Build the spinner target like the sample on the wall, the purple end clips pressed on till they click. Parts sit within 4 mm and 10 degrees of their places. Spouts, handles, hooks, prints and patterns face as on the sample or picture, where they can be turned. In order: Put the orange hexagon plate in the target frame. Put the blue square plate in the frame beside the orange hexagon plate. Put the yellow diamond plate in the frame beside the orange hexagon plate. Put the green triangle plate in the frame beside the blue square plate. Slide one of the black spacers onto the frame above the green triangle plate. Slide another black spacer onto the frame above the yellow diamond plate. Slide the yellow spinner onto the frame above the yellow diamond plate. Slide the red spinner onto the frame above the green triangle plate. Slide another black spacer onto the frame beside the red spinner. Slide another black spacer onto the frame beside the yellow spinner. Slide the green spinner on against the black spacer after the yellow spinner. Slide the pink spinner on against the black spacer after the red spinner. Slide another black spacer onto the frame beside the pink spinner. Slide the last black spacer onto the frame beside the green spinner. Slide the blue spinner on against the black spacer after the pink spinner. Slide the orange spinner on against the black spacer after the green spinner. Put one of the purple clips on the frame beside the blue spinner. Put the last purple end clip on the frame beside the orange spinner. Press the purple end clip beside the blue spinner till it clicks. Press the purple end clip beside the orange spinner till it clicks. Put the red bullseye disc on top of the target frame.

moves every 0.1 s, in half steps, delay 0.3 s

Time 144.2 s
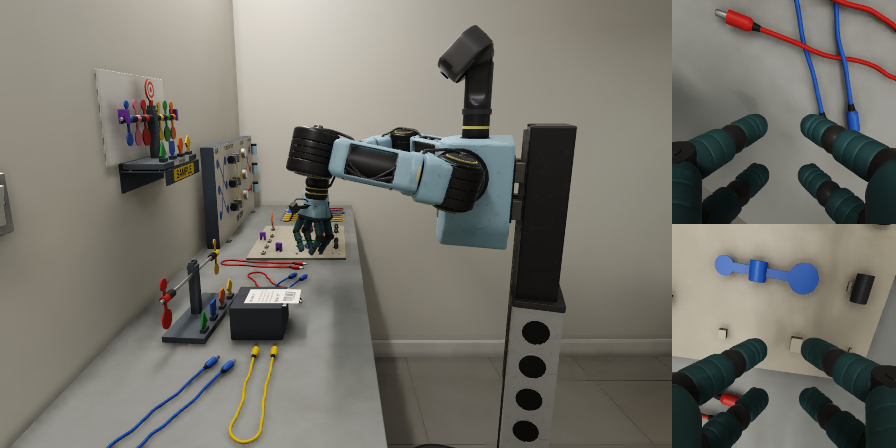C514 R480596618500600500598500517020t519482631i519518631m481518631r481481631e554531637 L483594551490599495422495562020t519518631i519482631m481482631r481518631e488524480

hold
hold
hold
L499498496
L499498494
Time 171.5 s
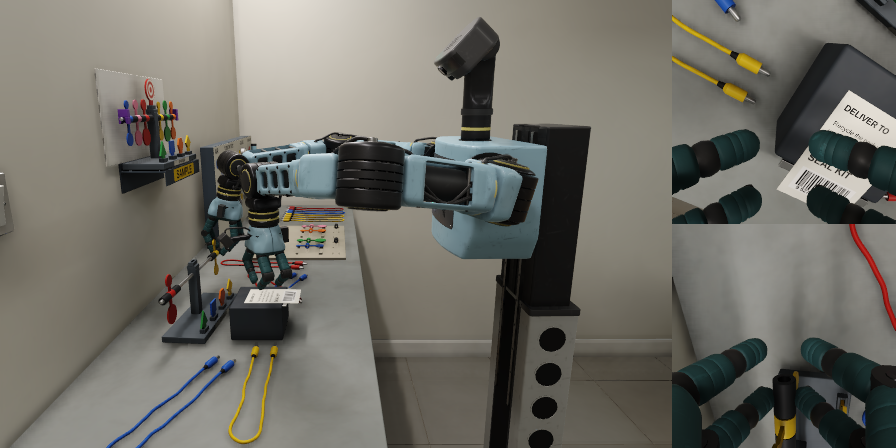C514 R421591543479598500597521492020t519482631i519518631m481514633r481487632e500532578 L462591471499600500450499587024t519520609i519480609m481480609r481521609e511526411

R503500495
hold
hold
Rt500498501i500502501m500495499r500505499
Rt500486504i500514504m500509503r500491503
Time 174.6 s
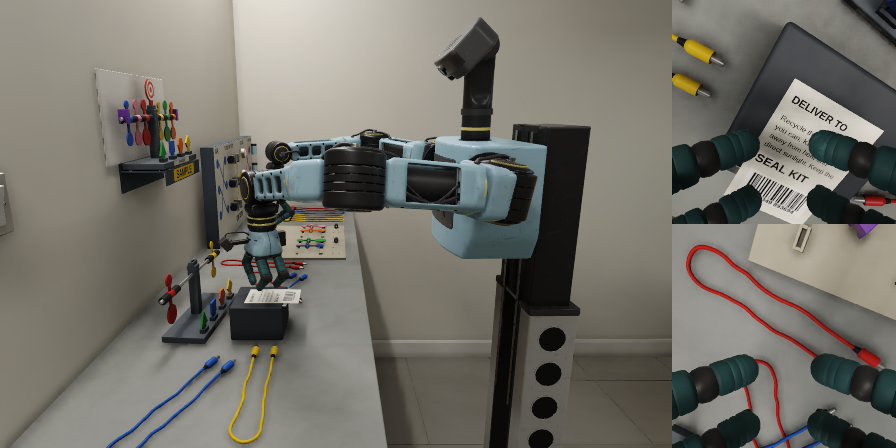C514 R448589599484599495590516540025t519480608i519521608m481520608r481479608e531532622 L460596482500600500450500586024t519520609i519480609m481480609r481521609e506528421

R557514614505472497500
R557514613503472495500
R557514613503474497500
R555514611503474497500
R554514607503474497500
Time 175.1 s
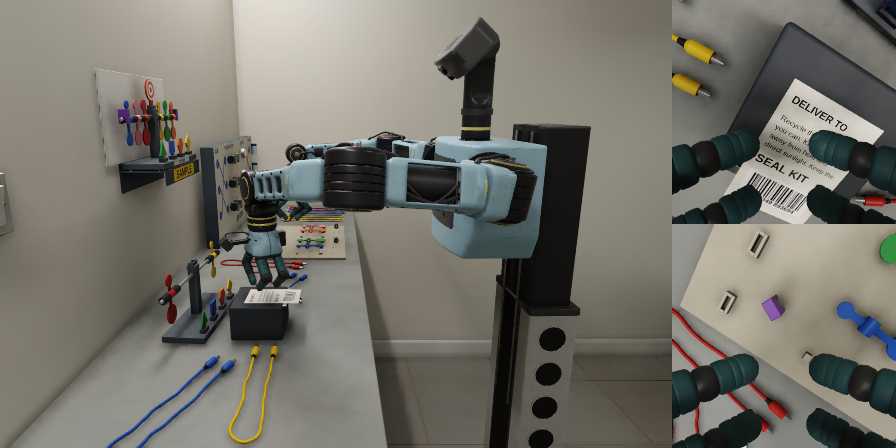C514 R460592625487599495580513558025t519480609i519521609m481521609r481479609e544535628 L460596482500600500450500586024t519520609i519480609m481480609r481521609e506528421

R546510590503478497500
R535506566504482499500
R523502540504490499500
R512500518
R505500505
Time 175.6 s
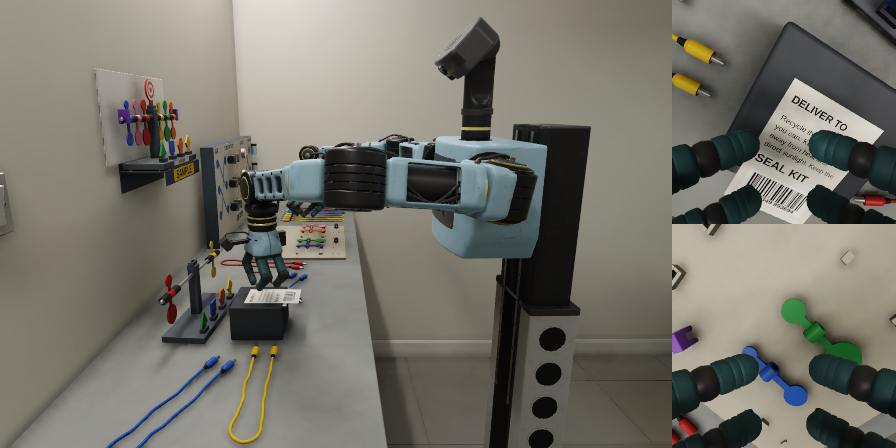C514 R470596647490599494568511572025t519480609i519521609m481521609r481479609e550537630 L460596482500600500450500587024t519520609i519480609m481480609r481521609e506528421

hold
hold
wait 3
R501496494
hold
hold
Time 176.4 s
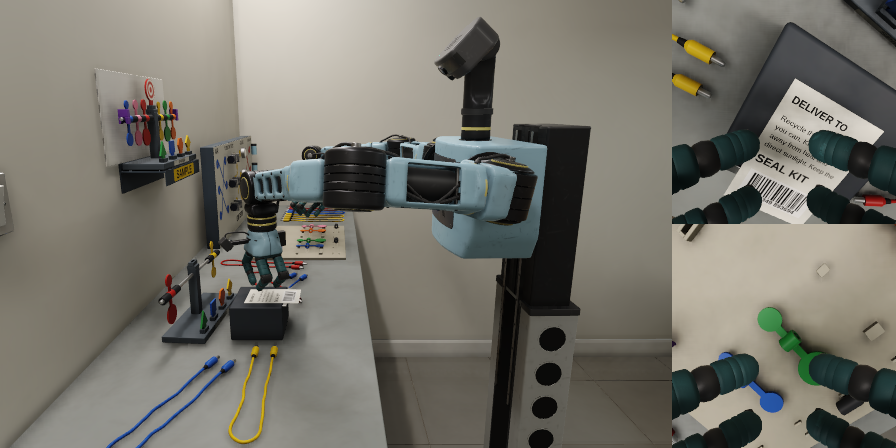C514 R472596650491599495567510573025t519480609i519521609m481521609r481479609e551537630 L460596482500600500450500587024t519520609i519480609m481480609r481521609e506528421

hold
R503500497500494500500
R503504497502488500500
R503512495503478497500
R501518496503468497500
R501524496503462497500
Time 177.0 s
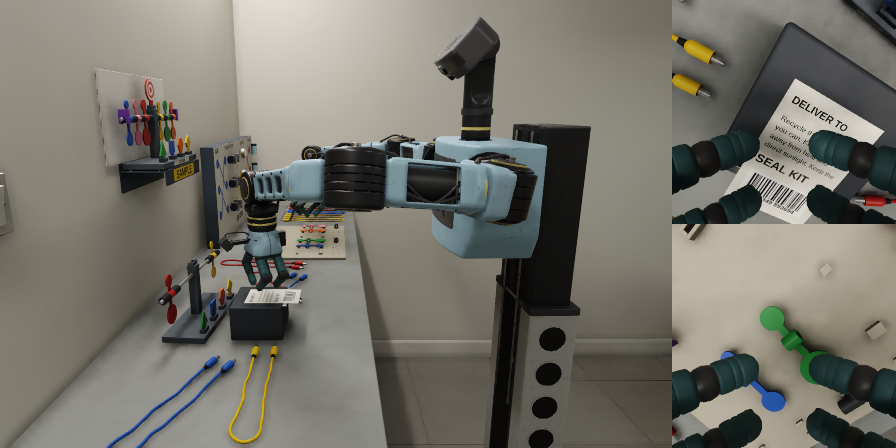C514 R471596649491599495566510575025t519480609i519521609m481521609r481479609e551537630 L460596482500600500450500586024t519520609i519480609m481480609r481521609e506528421

R503524497503458497500
R503526497505456495500
R503524497505456495500
R503526495505456497500
R503526495505456497500
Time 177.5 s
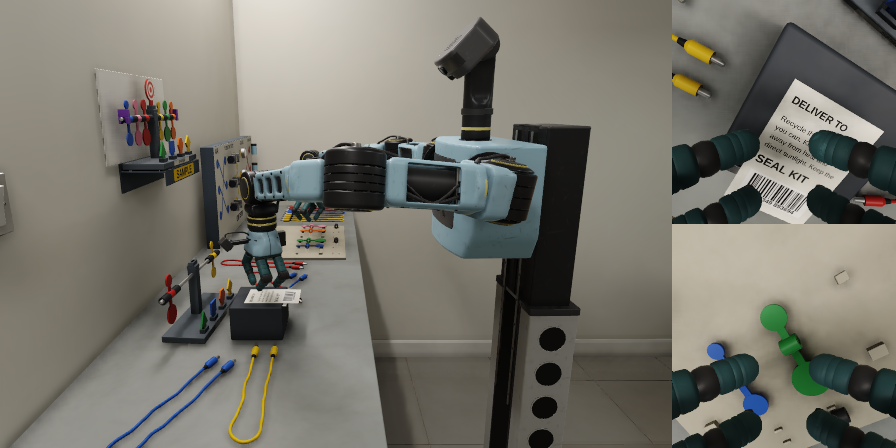C514 R472601649494600496544506589025t519480609i519521609m481521609r481479609e548538630 L460596482500600500450500586024t519520609i519480609m481480609r481521609e506528421

R503524495505458497500
R503522495505462497500
R503516497503470497500
R502510498502478498500
R502506498
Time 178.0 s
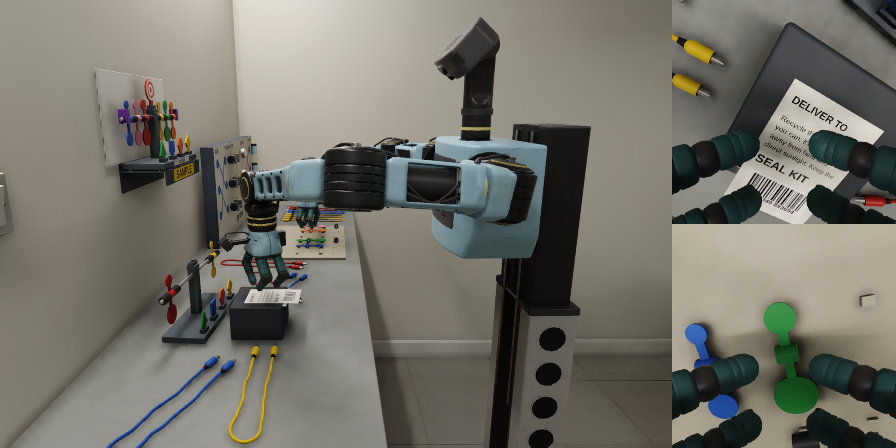C514 R472607648499600499512501599025t519480609i519521609m481521609r481479609e546539629 L460596482500600500450500586024t519520609i519480609m481480609r481521609e506528421

R502502498
hold
hold
R504504499
R504512499
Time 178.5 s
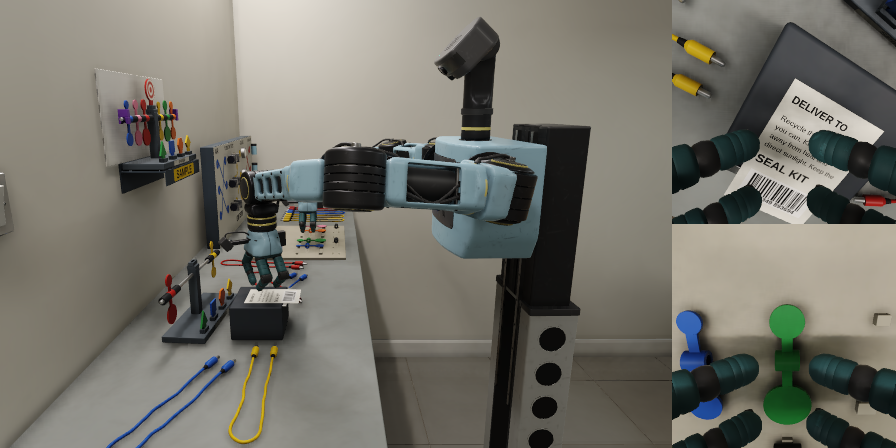C514 R472610648500600500500500600025t519480609i519521609m481521609r481479609e545539628 L460596482500600500450500586024t519520609i519480609m481480609r481521609e506528421

R502528500e491498498
R502540500
R502544500
R504540499
R503528497
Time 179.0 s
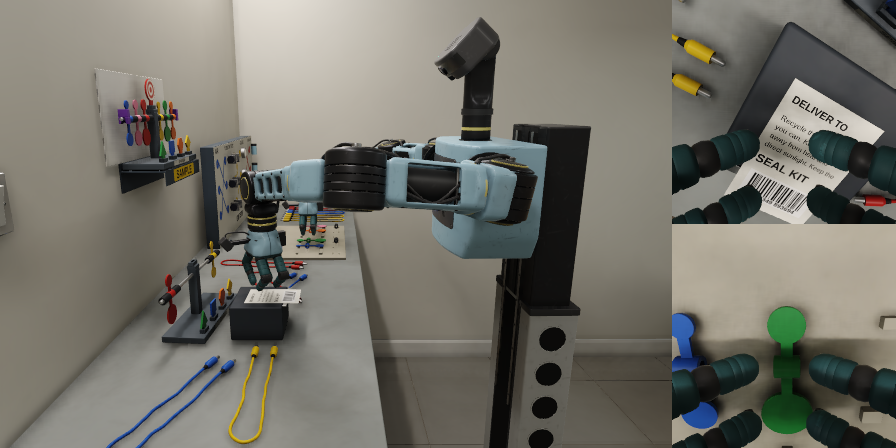C514 R472614648500600499500501600025t519480609i519521609m481521609r481479609e543539628 L460596482500600500450500586024t519520609i519480609m481480609r481521609e506529421

R502516498
R502506500502500502500
hold
hold
R502502500500500500500
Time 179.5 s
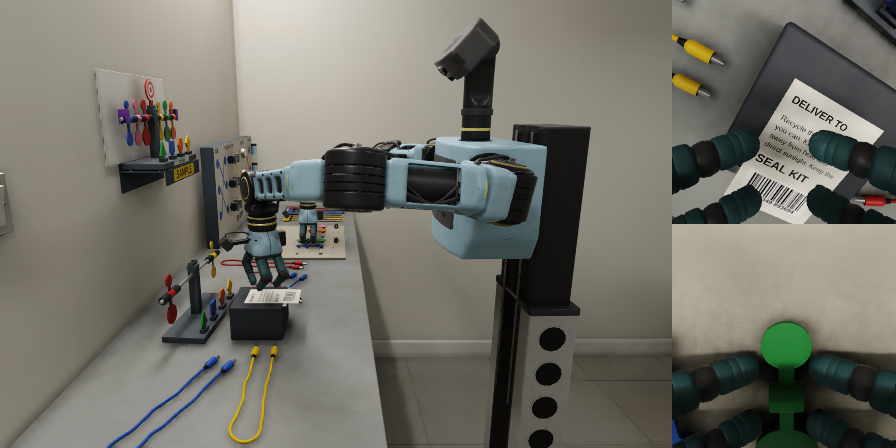C514 R472620648500600500500500600025t519480609i519521609m481521609r481479609e542541627 L460596481500600500450500586024t519520609i519480609m481480609r481521609e506528421

hold
Rt500505500i500495500m500495500r500505500
hold
Rt500505500i500495500
Rt500505500i500495500m500495500r500505500
Rt500505500i500495500
Rt500499500i500500501m500496500r500504500
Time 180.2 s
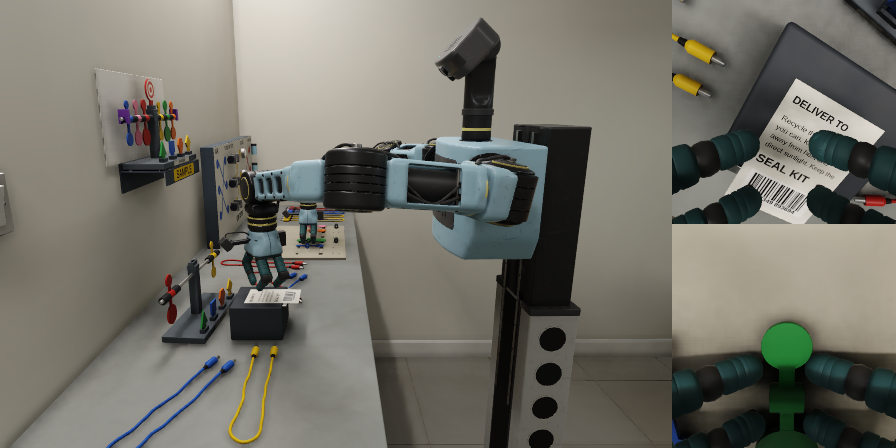C514 R472620648500600500499500600017t519484609i519517609m481517609r481483609e542541627 L460596481500600500450500586024t519520609i519480609m481480609r481521609e506529421

Rt500498500i500501500m500495500r500505500
hold
Rm500495500r500505500
Rm500495500r500505500
Rm500495500r500505500
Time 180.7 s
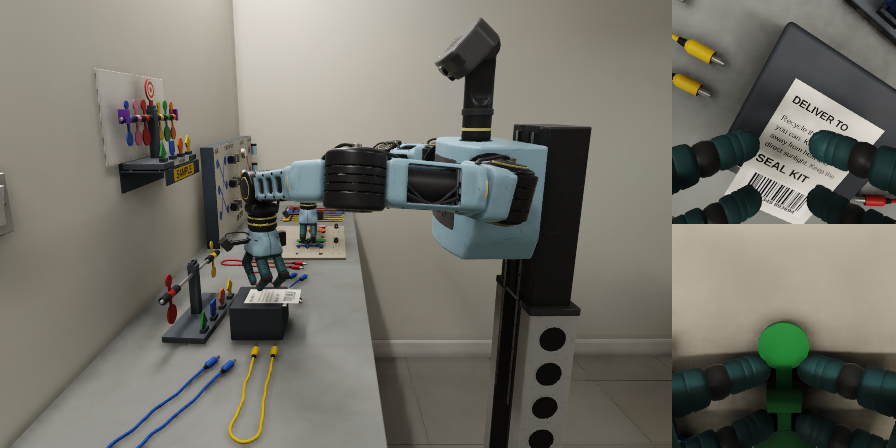C514 R472620649500600500499500600014t519485609i519515609m481513609r481487609e542541627 L460596482500600500450500587024t519520609i519480609m481480609r481521609e506529421

Rm500499500r500501500
Rt500502499i500497498m500497498r500502498
Rt500504498i500494497m500495496r500505496
Rt500504497i500493496m500494495r500506495
Rm500494496r500506496
hold
Rt500503499
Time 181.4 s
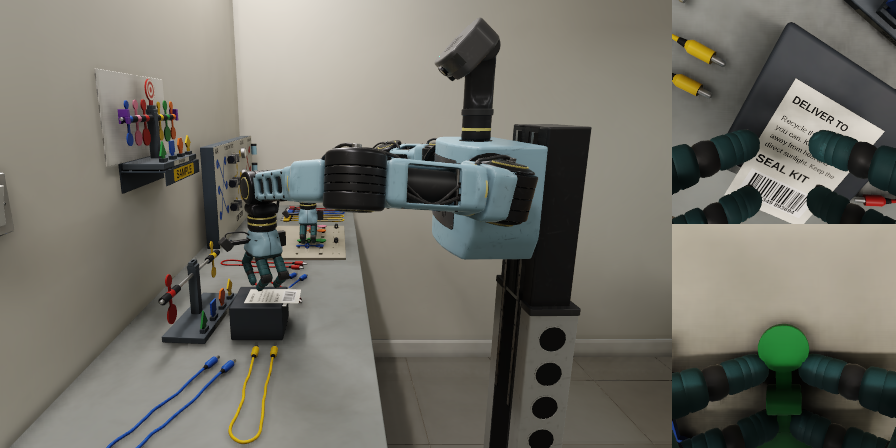C514 R472620649500600500499500600013t519485608i519514608m481510608r481490608e542541627 L460596482500600500450500586024t519520609i519480609m481480609r481521609e506529421

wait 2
R502496500
R502490498
R501474494t500502499i500497498m500496498r500505498
R497458486t500501499i500498499m500497498r500504498
R487448466500502502500
R476446444501506504500t500502499i500497499m500496498
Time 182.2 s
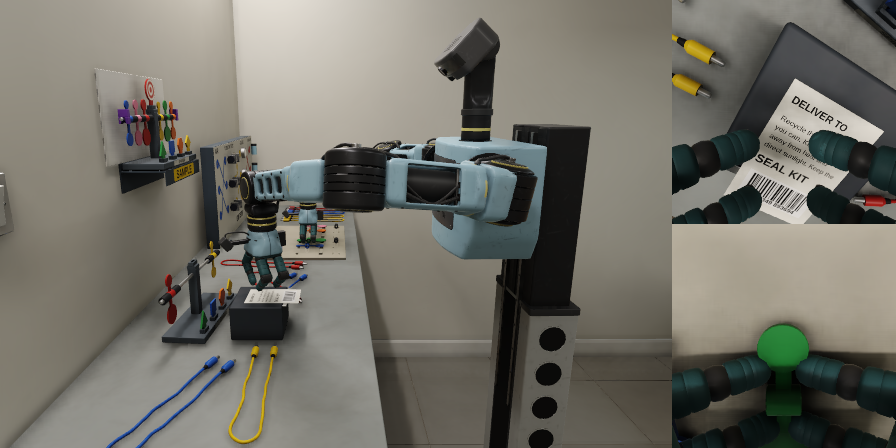C514 R472619649500600500500500600012t519486608i519514608m481510608r481490608e542540628 L460596482500600500450500586024t519520609i519480609m481480609r481521609e506529421

R462448418501508506500i500496498m500495497r500505497
R452452402502510508500t500503498i500495497r500506496
R450456390500510508500m500494496
R447456387500510508500
R447458389500510508500
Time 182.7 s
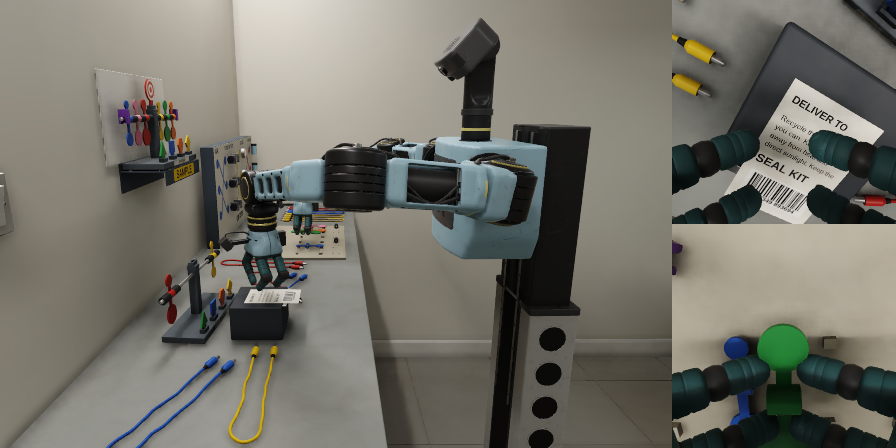C514 R466608636497600501504499600012t519486608i519514608m481510609r481490609e543538628 L460596482500600500450500586024t519520609i519480609m481480609r481521609e506529421

R447458389500510508500
R447458389500510508500e447480471
R447456389500510510500
R447456389500510510500
R447456389500510510500
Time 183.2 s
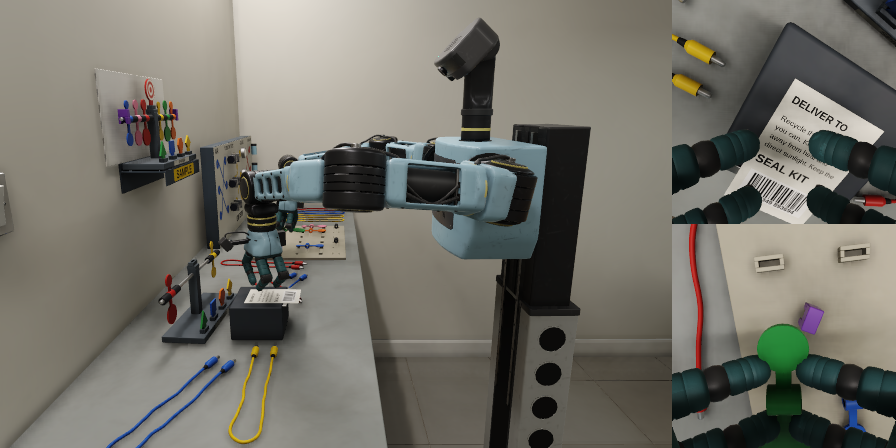C514 R453599611490600502512499599012t519486608i519514608m481510609r481490609e534535623 L460596482500600500450500587024t519520609i519480609m481480609r481521609e506528421

R447458389502508508500
R447458389502508508500
R450458392500508508500
R454462399500510508500
R465470422500508508500
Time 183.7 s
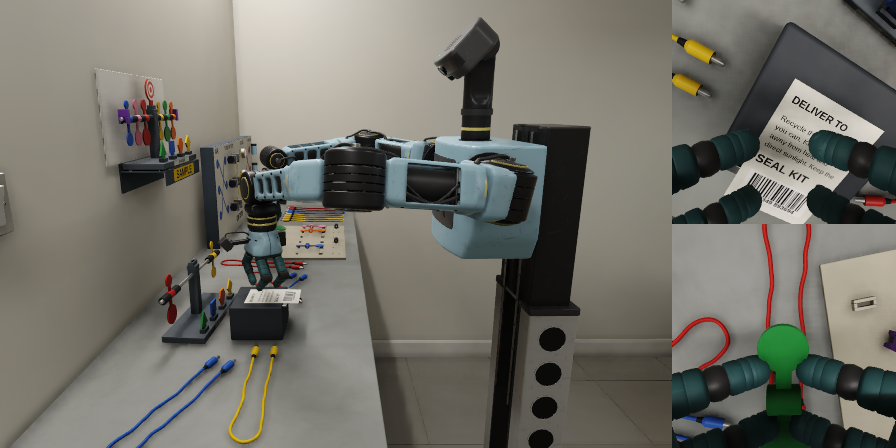C514 R441590587484599504519499598012t519486608i519514608m481510609r481490609e521531613 L460596482500600500450500587024t519520609i519480609m481480609r481521609e506528421

R476478444
R489486470501502504500
hold
hold
hold
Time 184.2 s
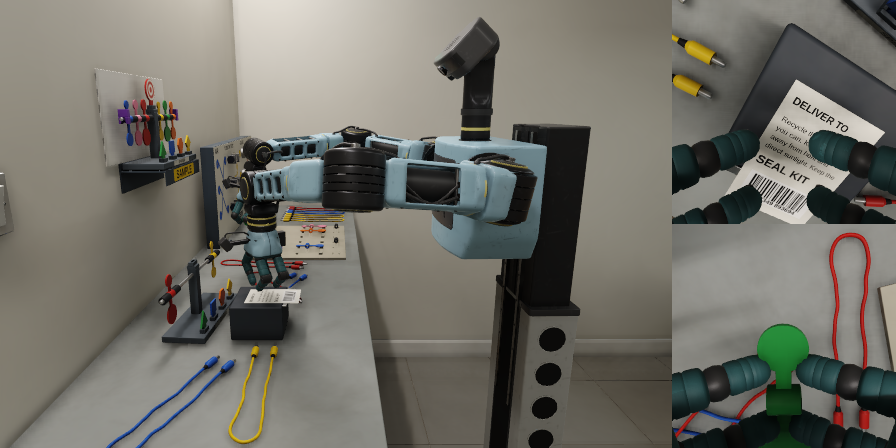C514 R433584570480598505524500597012t519486608i519514608m481510609r481490609e512529603 L460596481500600500450500587024t519520609i519480609m481480609r481521609e506528421

hold
hold
R502500502
hold
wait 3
B500497499
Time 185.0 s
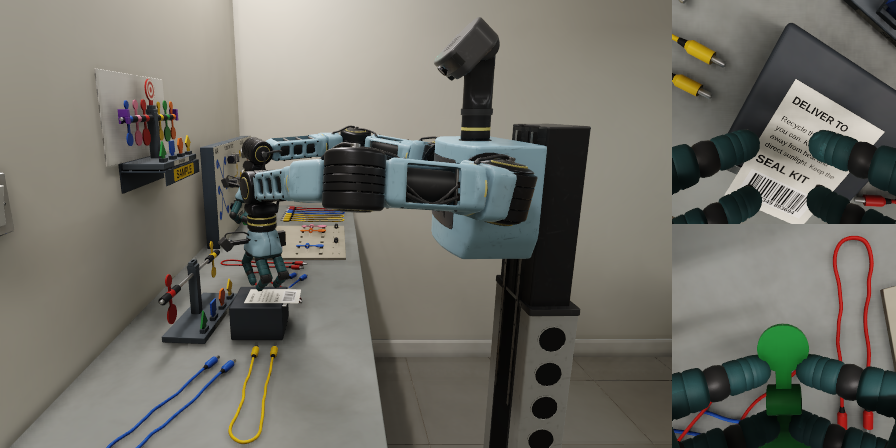C514 R433584570480598505524500597012t519486608i519514608m481510609r481490609e512529603 L460596482500600500450500586024t519520609i519480609m481480609r481521609e506528421

B501490495
B501480489
B502469483
B502459478
B503451474
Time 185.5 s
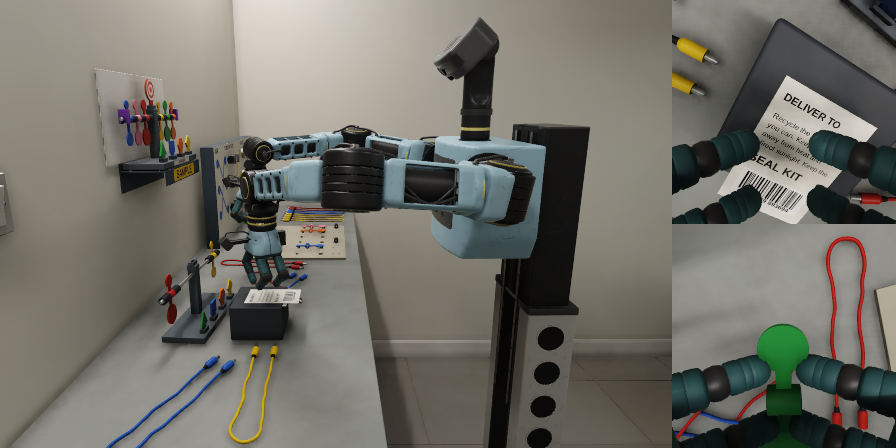C514 R434584576480598506526499597012t519486608i519514608m481510609r481490609e513529609 L459596486500600501451499587024t519520609i519480609m481480609r481521609e504528426

R503500505498500500500 L503498503 B503445471
B503441468
R504498499 B503439467
B503440468
B503442469
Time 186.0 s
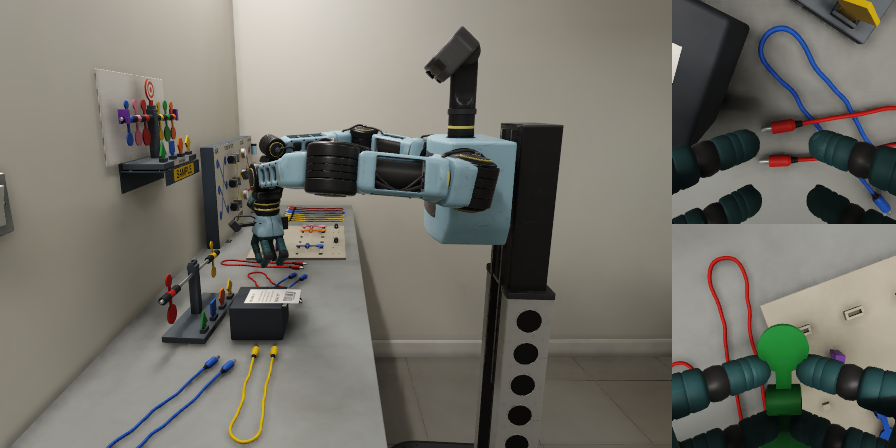C514 R440584619480598508536500593012t519486608i519514608m481510609r481490609e523529643 L457596527500600500460500592024t519520609i519480609m481480609r481521609e495528462

B502446471
B502452474
B502460478
Rt500502500 B502470483
B501480489
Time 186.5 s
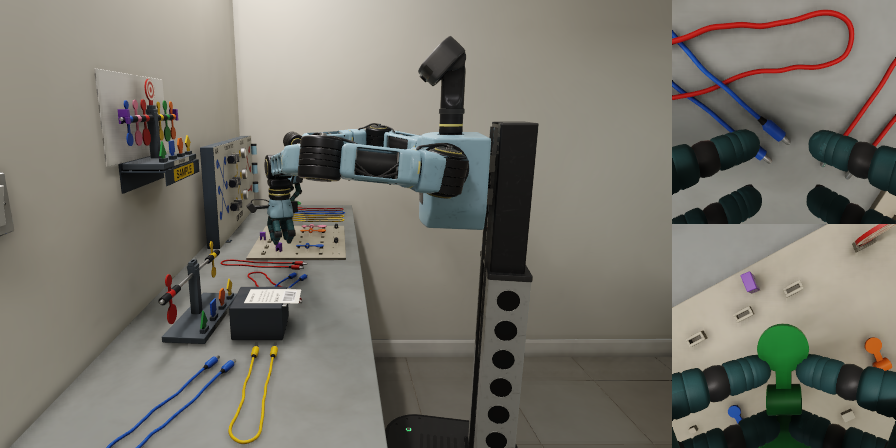C514 R453585665481598509546501589012t519486608i519514608m481510609r481490609e538529679 L459596573500600500471500596024t519520609i519480609m481480609r481521609e490528502

B501491495
B502494497
B505487493
B509475486
B513464479
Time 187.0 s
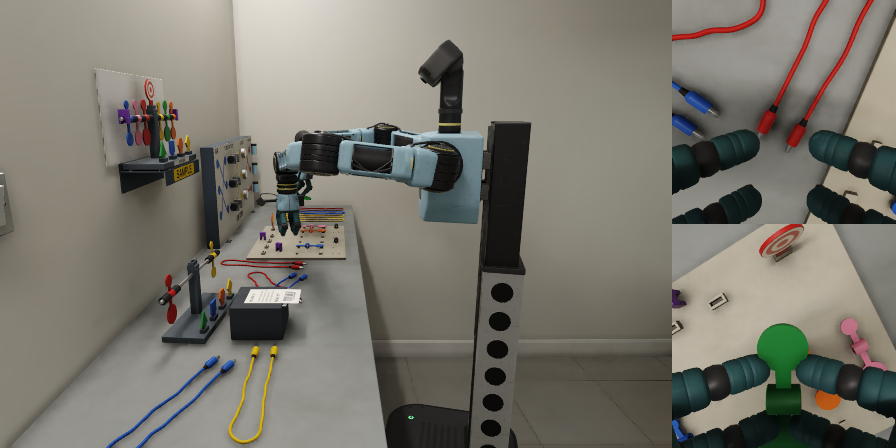C514 R459584680482598510549500587012t519485609i519514608m481510608r481490609e544529691 L461596587500600500475500597024t519520609i519480609m481480609r481521609e489528516

B516455474
B518448470
B520443468
B520440466
B520440466
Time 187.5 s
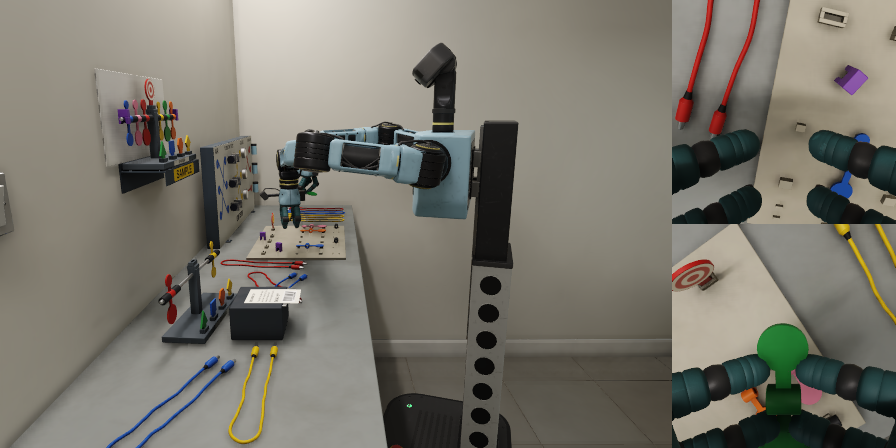C514 R466585712483598512556500583012t519485609i519514608m481510608r481490609e552529715 L460596619500600500482500598024t519520609i519480609m481480609r481521609e483528546

B520442466
B519446469
B516452472
B513461477
Rt500503498i500496499 B510471483
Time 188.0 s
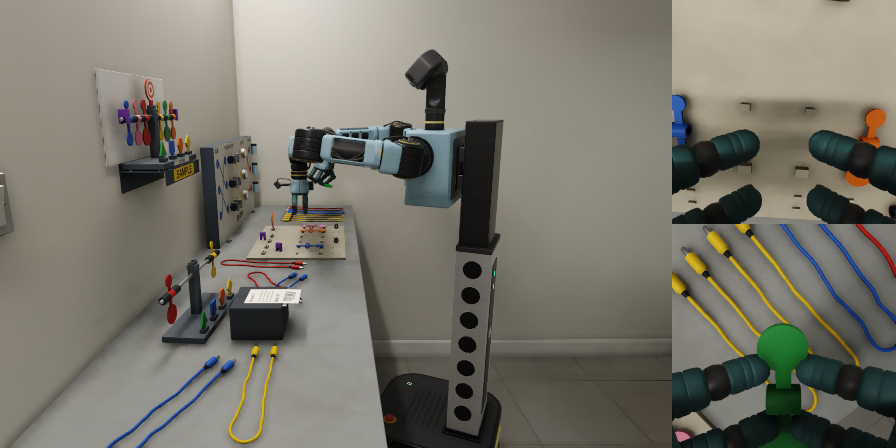C514 R482585760484598513566500575012t519485609i519514608m481510608r481490609e568529752 L466596668500600500495500600024t519520609i519480609m481480609r481521609e479528593

B507482490
B503492496
hold
hold
hold
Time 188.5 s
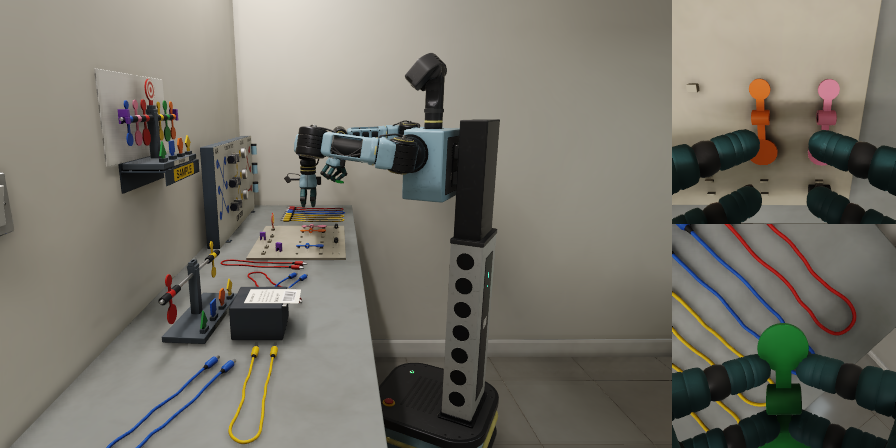C514 R492584780485598514570500571012t519486608i519514609m481510608r481490609e577529768 L470596689500600500500500600024t519520609i519480609m481480609r481521609e479528613

hold
hold
Ri500495497
hold
hold
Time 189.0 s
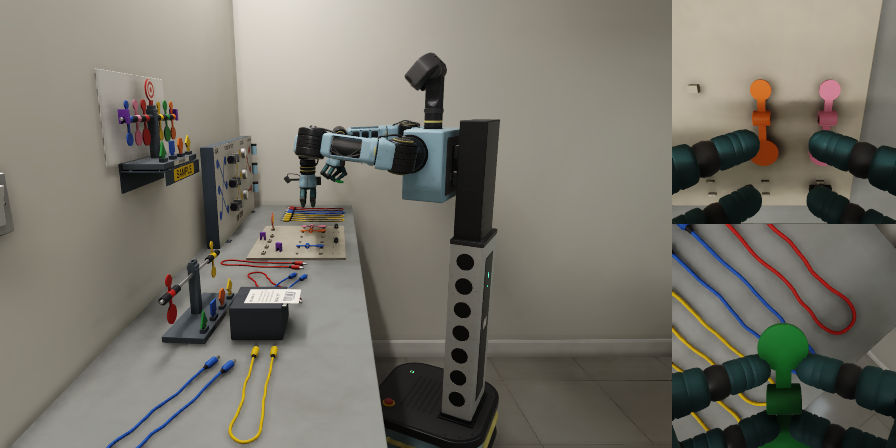C514 R492584779485598514570500571012t519486608i519514609m481510608r481490609e577529768 L470596689500600500500500600024t519520609i519480609m481480609r481521609e479528613

L504510507
L506526519
L510550539
L512564548
L512560548
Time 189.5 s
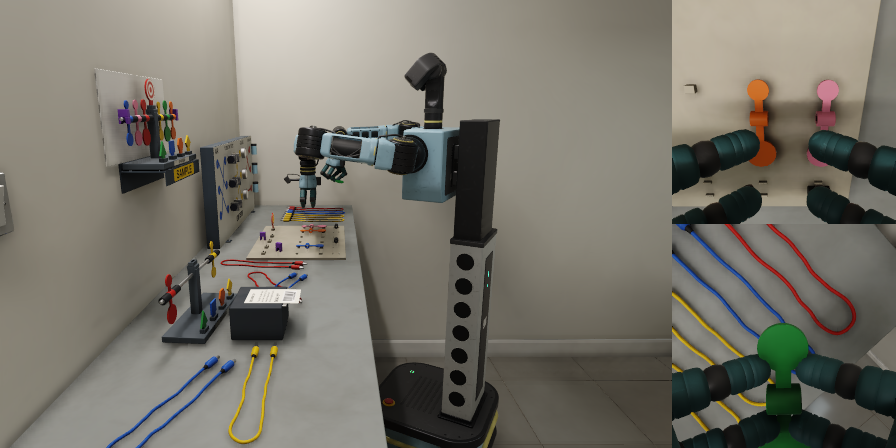C514 R492584779485598515570500571012t519486608i519514609m481510608r481490609e577529768 L470597690500600500500500600024t519520609i519480609m481480609r481521609e479529615

L510546537
L506526519
hold
hold
L502498498500498500500
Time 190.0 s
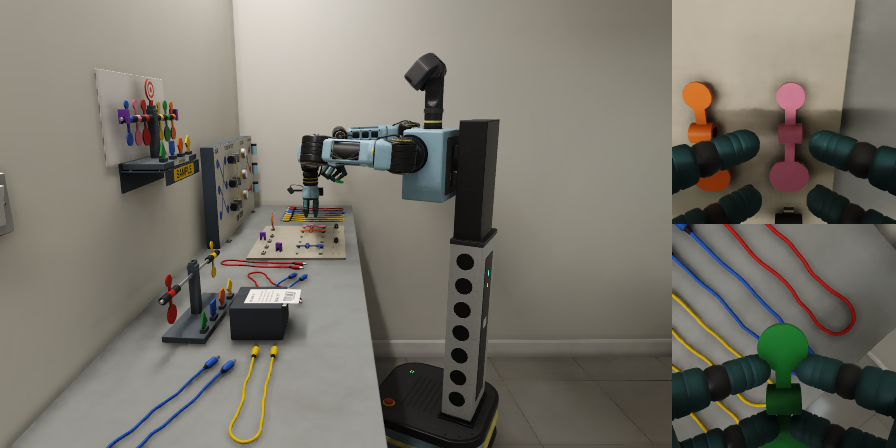C514 R492584779485598515570500571012t519486608i519514609m481510608r481490609e577529768 L472609700500600500500500600024t519520609i519480609m481480609r481521609e481536625

hold
hold
L502506498
L501514496
L501530496
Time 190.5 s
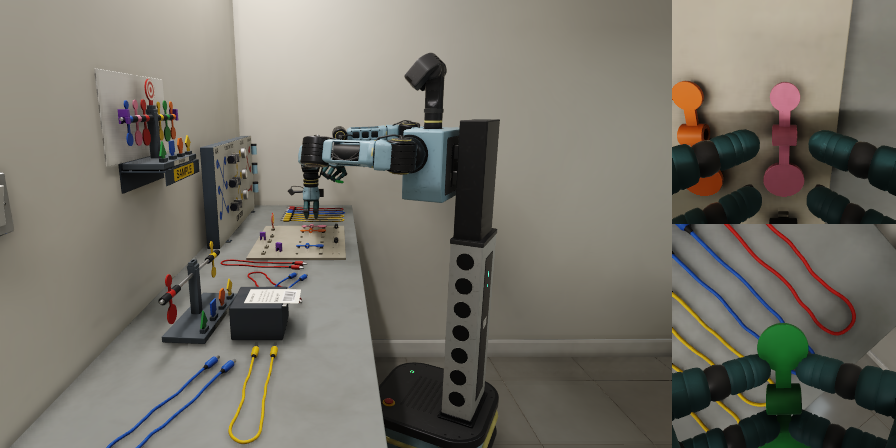C514 R492584779485598515570500571012t519486608i519514609m481510608r481490609e577529768 L472609700500600500500500600024t519520609i519480609m481480609r481521609e481536626

L502542498
L502546498
L502542498
L502530498
L502518498
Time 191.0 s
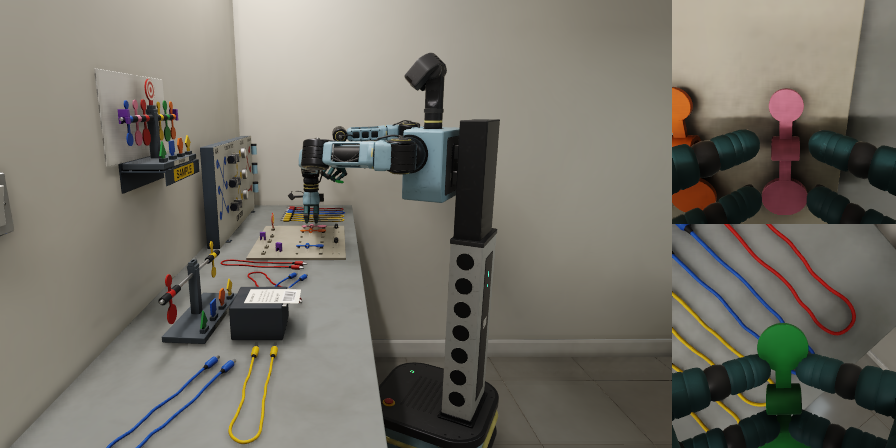C514 R492584779485598515570500571012t519486608i519514609m481510608r481490609e577529768 L472616700500600500499500600024t519520609i519480609m481480609r481521609e482539627

hold
Lr500499500
Ri500495496 Lt500501500
hold
Li500499500
Lt500495500i500505500m500505500r500495500
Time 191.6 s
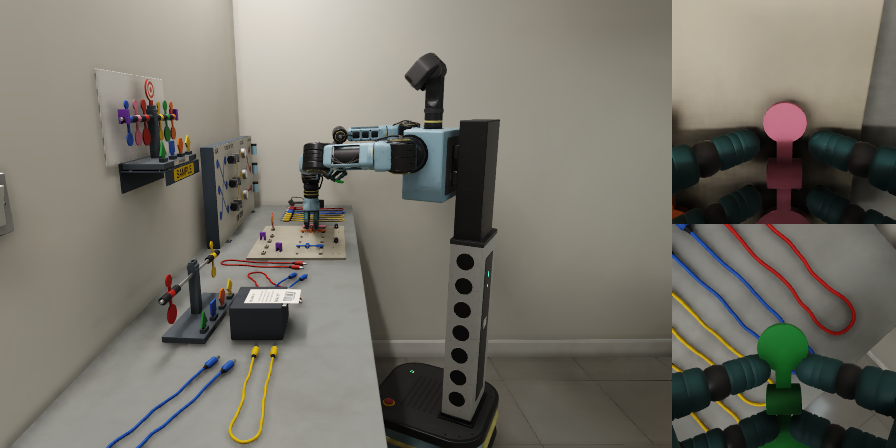C514 R492584779485598515570500571012t519486608i519514609m481510608r481490609e577529768 L472620700500600500500500600024t519520609i519480609m481480609r481521609e482541627

hold
Lr500495500
Lt500495500i500505500m500505500r500495500
Lt500495500i500505500m500505500r500495500
Lr500495500
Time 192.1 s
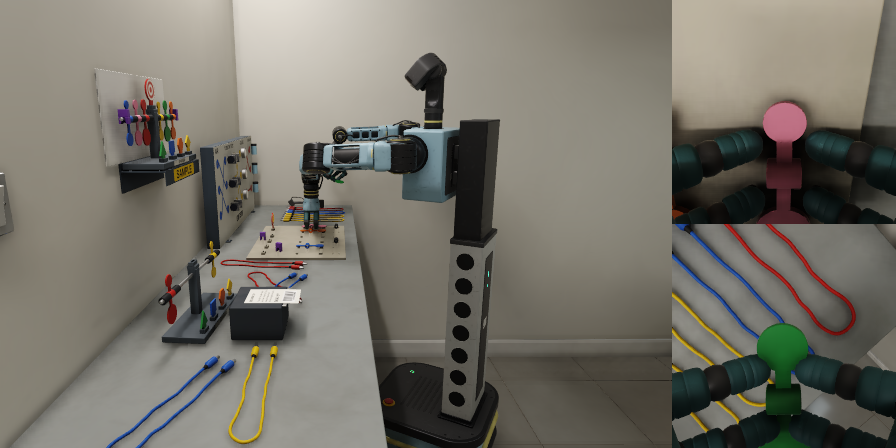C514 R492584779485598515570500571011t519486608i519513608m481510608r481490609e577529768 L472620700500600500500500600017t519517609i519483609m481483609r481517609e482542627

Lt500495500i500505500m500505500r500495500
Lt500495500m500505500r500495500
Lt500501500i500499500m500502500r500495500
Lt500500499i500502499m500501499r500498499
Lt500498498i500505497m500504497r500497497
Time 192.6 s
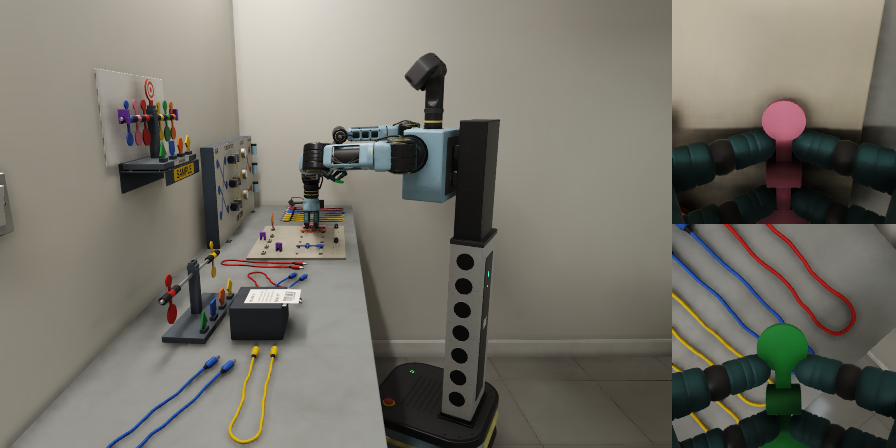C514 R492584779485598515570500571011t519486608i519513608m481510608r481490609e577529768 L472620700500600500500500600006t519510609i519489609m481489609r481511609e482541627

Lt500496497i500507495m500506495r500495495
Li500506496r500495496
hold
Lm500505497
hold
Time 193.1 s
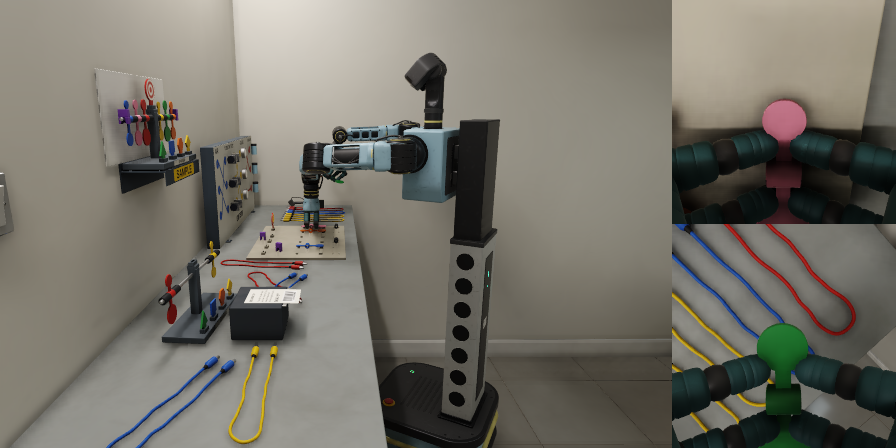C514 R492584779485598515570500571011t519486608i519513608m481510608r481490609e577529768 L472620700500600500500500600004t519510608i519490608m481490608r481510608e482542627

hold
R508498507 L502496498
R512496518 L500490498
R516496525502502500500 L499474494500500502500
R516496525 L495460485
R512496518 L482452465501502504500
L469452441501504504500
L453456416501508506500
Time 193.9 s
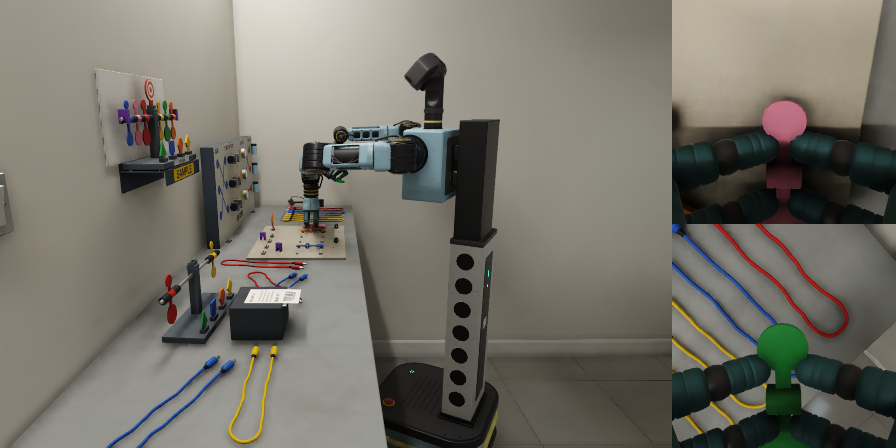C514 R493584783485598515570500571011t519486608i519513608m481510608r481490609e579529768 L472618699500600500499500600004t519510608i519490608m481490608r481510608e481540626

L443462398501510506500
L438466391502510508500
L437468389500510508500e495476403
L437468387500510508500
L437468387500510508500
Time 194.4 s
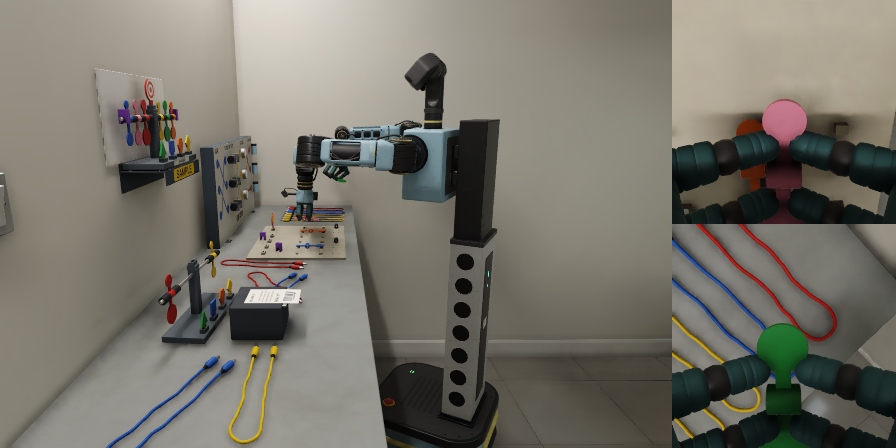C514 R494584785485598515571500571011t519486608i519513608m481510608r481490609e579529769 L463608684495600501504499600004t519510608i519490608m481490608r481510608e478534607

L437468387500510508500
L437468389500510508500
L439468388500510508500
L439468388500510508500
L437468389500510508500
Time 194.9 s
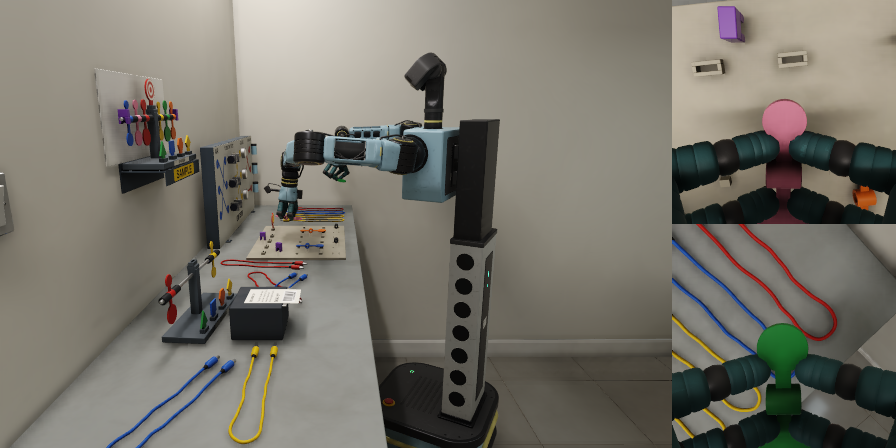C514 R494584785485598515571499571011t519486608i519513608m481510608r481490609e579529769 L448601659489599503512498599004t519510608i519490608m481490608r481510608e480530585

L438468391500510508500
L440470394498510509500e531496444
L446470401500510508500
L459476423499508506500
L472484445499504504500
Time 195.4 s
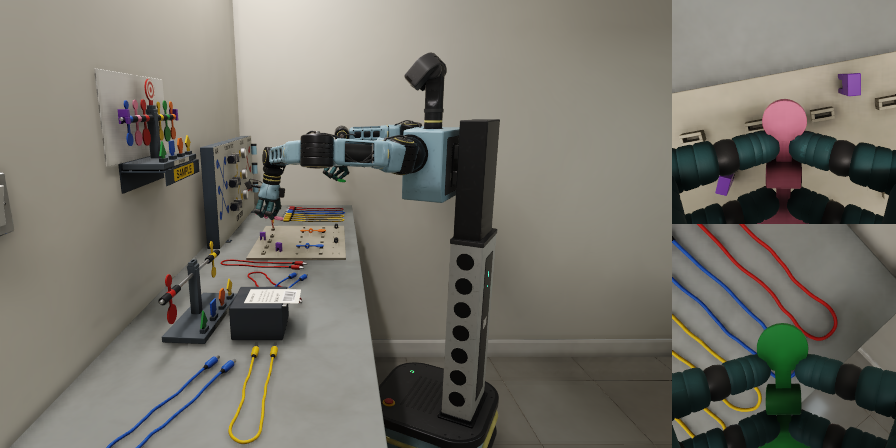C514 R494584784485598515571499571011t519486608i519513608m481510608r481490609e579529769 L434595635483598505520499598004t519510608i519490608m481490608r481510608e487531568

L485490470
L493494487498500502500
hold
L502498502
hold
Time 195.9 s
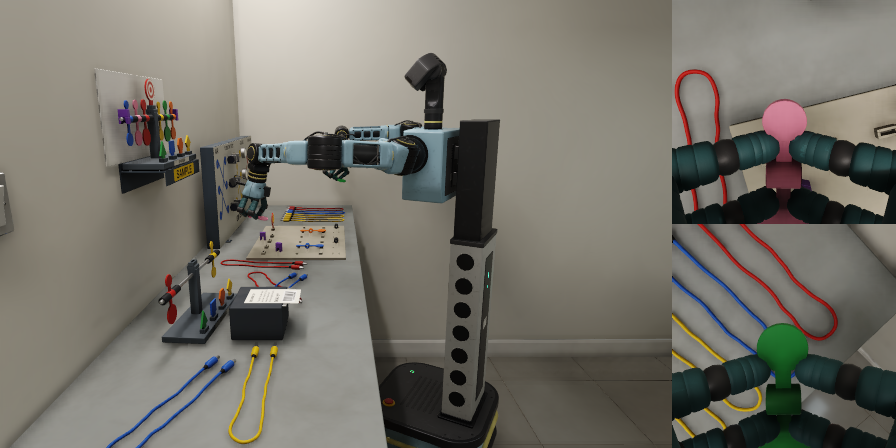C514 R494584784485598516571499571011t519486608i519513608m481510608r481490609e579529769 L426591621480598505525500597004t519510608i519490608m481490608r481510608e491531562

hold
hold
L504498501
hold
L504498501
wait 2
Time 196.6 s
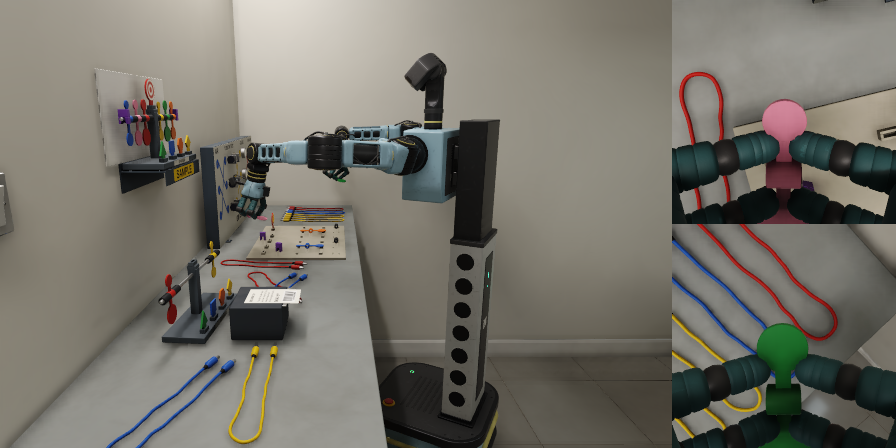C514 R494584784485598516571499571011t519486608i519513608m481510608r481490609e579529769 L426591621480598505525500597004t519510608i519490608m481490608r481510608e491531562

B499503502
B496510508
B492521516
B488533524
R499492488502500498500 B485543531
R500494490 B482550537
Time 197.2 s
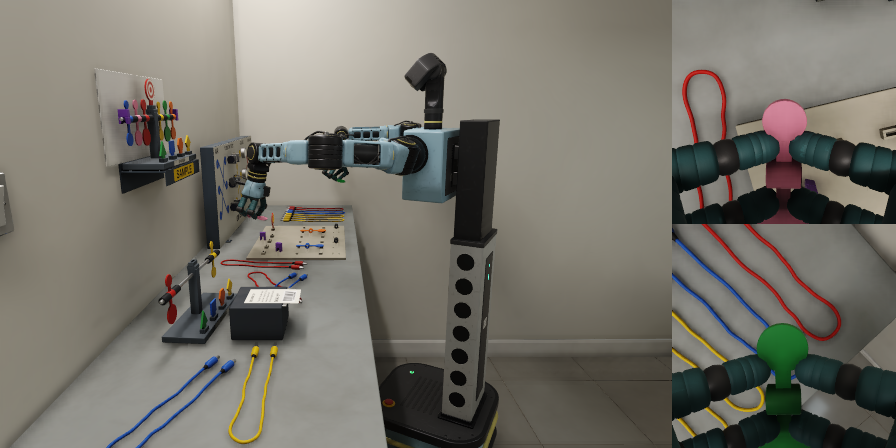C514 R492585781485598515570500572011t519486608i519513608m481510608r481490609e576529764 L427590617479598504523501597004t519510608i519490608m481490608r481510608e492531555

B479555542
B478558544
Rt500503498i500496498m500495497 B477559545
B477559544
B479556542
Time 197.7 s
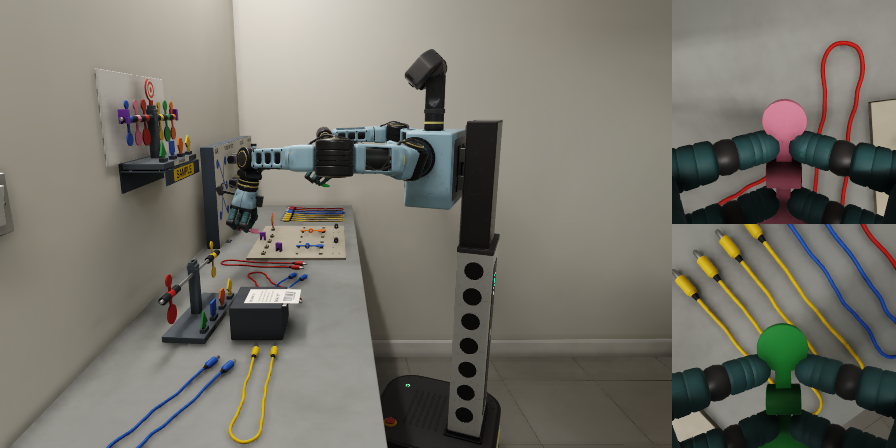C514 R471584739484598513559499580011t519486608i519513608m481510608r481490609e555529731 L428591567479598502510500600004t519510608i519490608m481490608r481510608e502531513

B481550538
B484542533
B488533525
B492523517
B496512509
